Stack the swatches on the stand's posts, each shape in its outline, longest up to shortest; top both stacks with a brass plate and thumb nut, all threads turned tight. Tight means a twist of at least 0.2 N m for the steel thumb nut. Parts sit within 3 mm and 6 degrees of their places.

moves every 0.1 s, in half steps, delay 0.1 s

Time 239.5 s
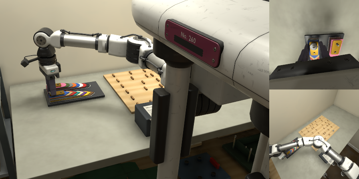C527 R415646520500600500432500573035e504595506

R500500500500384500500
R500502500498384499500e502498499
R500500500500386500500
R500498500500386500500
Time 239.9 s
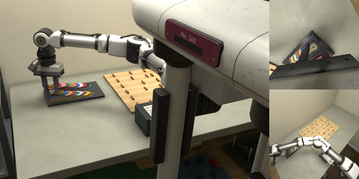C527 R415647520500600500400500499035e504595505

R500498500498384501500e504498501
R500502500498384499500
R500500500500394500500
R500502500500410500500
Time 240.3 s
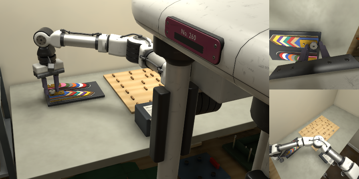C527 R415646520500600500431500427035e504595505

R499500502499436502500e504494501
R500500500500468500500
R500498500500492500500
hold
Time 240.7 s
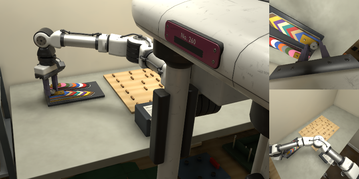C527 R415646520500600500455500411035e504594505

R500500500500502500480
hold
R500500500
hold
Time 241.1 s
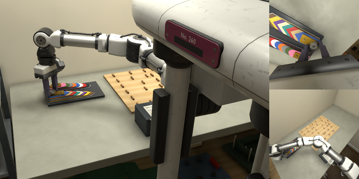C527 R415646520500600500455500411026e504594505

hold
hold
R501500498500514500500
R501500498500540500500
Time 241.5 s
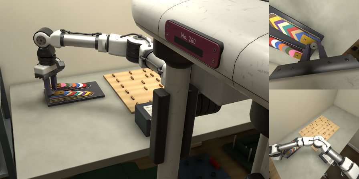C527 R415646520500600500452500412025e504594506

R501500498500570500500
R501500498500592500500
R499500498500604500500e498496499
R499500498500608500500
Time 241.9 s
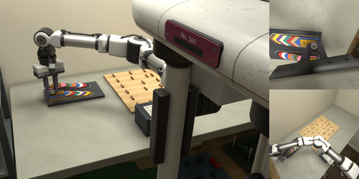C527 R415646520500600500411500455025e504595506

R499500498500610500500
R499500498500610500500e496500501
R497500497500608500500
R497500497500608500500
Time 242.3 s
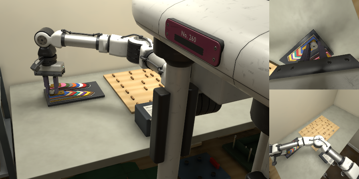C527 R416646520500600500405500530025e505595506

R495500496500608500500e499496498
R495500496500610500500
R494500498500610500500
R492500498502608501500
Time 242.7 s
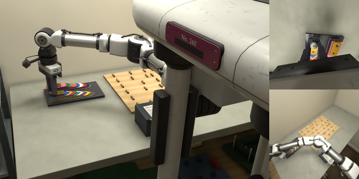C527 R416646520501600500452500588025e505595506

R492500498502608501500e494498498
R492500500501610502500e498496499
R494500500501610502500e500496500
R496500501501610502500
